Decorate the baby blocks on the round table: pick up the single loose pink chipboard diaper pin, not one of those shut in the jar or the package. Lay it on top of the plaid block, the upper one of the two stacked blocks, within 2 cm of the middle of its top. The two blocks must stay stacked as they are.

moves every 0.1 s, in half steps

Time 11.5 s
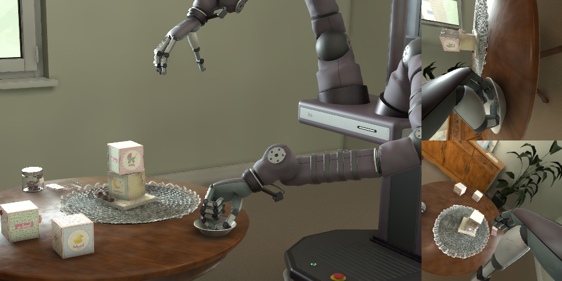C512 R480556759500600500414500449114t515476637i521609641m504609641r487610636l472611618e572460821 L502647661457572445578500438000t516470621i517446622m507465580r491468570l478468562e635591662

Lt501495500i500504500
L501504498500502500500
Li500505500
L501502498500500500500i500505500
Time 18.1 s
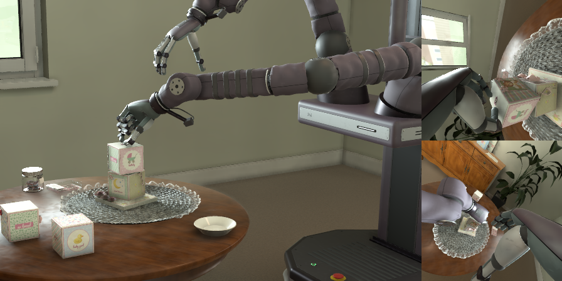C512 R480556760500600500414500449114t515476637i521609641m504609641r487610636l472611618e572460821 L438605722437572470543499410012t515478623i516438623m507465576r491467566l478468559e573552697

Lt500504499m500500503r500500503
hold
Lt500501500
hold
L503494500
L503488500
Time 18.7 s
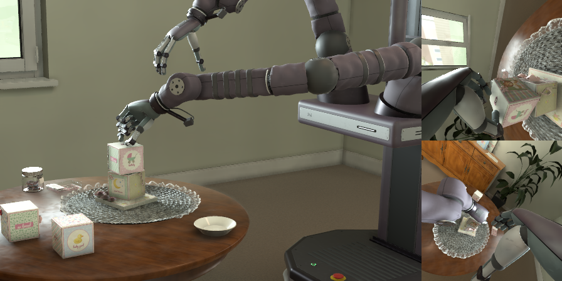C512 R480556760500600500414500449114t515476637i521609641m504609641r487610636l472611618e572460821 L438605722437572470543499410021t515485622i515432623m507465579r491468570l478469562e573552697

L506478499
L515462497
L528448494
L541444489
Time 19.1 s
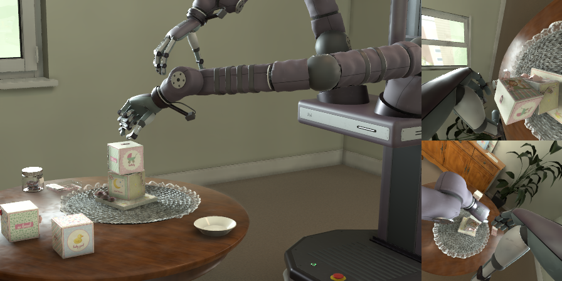C512 R480556760500600500414500449114t515476637i521609641m504609641r487610636l472611618e572460821 L440600721437571470543499410021t515485622i515432623m507465579r491468570l478469562e574549693

L554448486e541480435
L562458483e549484431
L566464481
L569468480
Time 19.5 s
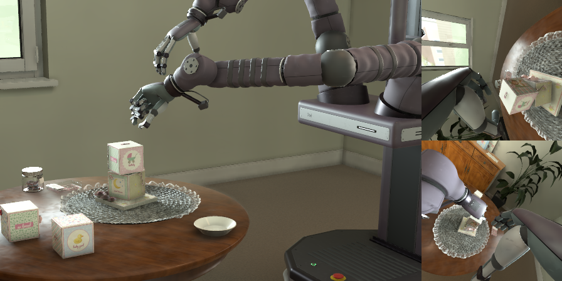C512 R480556760500600500414500449114t515476637i521609641m504609641r487610636l472611618e572461821 L450592719437571470543499410021t515485622i515432623m507465579r491468570l478469562e582545681

L570474482
L566480483
L557486486
L537490491
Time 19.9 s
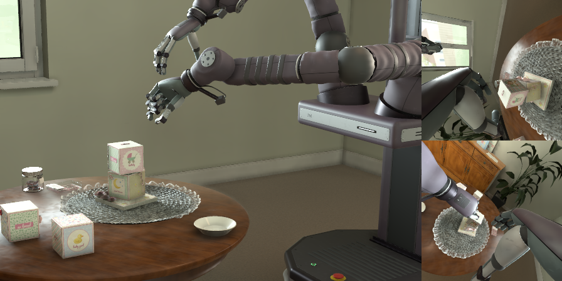C512 R480556760500600500414500449114t515476637i521609641m504609641r487610636l472611618e572461821 L461588715437571470543499410021t515485622i515432623m507465579r491468570l478469562e590542671

L519494495501500498500
hold
hold
hold
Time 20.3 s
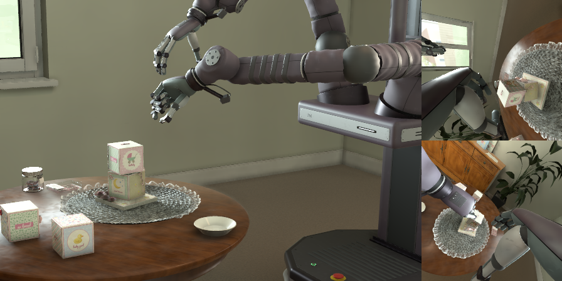C512 R480556760500600500414500449114t515476637i521609641m504609641r487610636l472611618e572461821 L463588715437572470543500410021t515485622i515432623m507465579r491468570l478469562e592542670

hold
hold
hold
L499500502
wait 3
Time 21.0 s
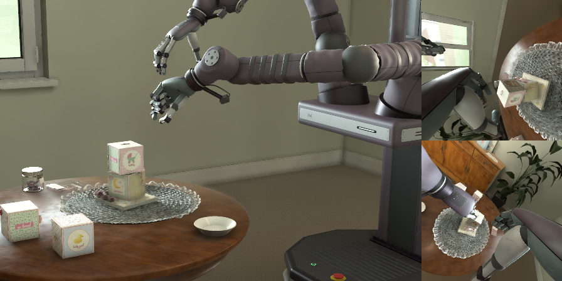C512 R480556760500600500414500449114t515476637i521609641m504609641r487610636l472611618e572461821 L463588715437572470543500410021t515485622i515432623m507465579r491468570l478469562e592542670

hold
hold
hold
hold
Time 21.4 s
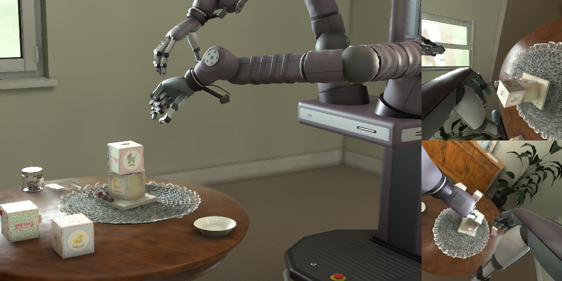C512 R480556760500600500414500449114t515476637i521609641m504609641r487610636l472611618e572461821 L463588715437572470543500410021t515485622i515432623m507465579r491468570l478469562e592542670

hold
hold
hold
hold
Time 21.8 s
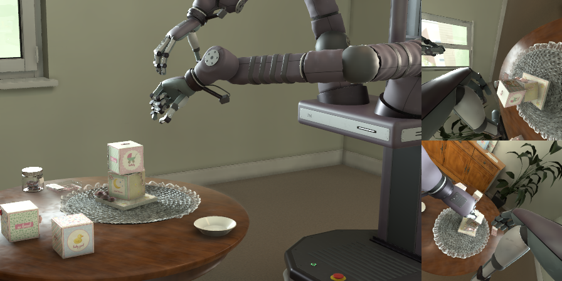C512 R480556760500600500414500449114t515476637i521609641m504609641r487610636l472611618e572461821 L463588715437572470543500410021t515485622i515432623m507465579r491468570l478469562e592542670

done
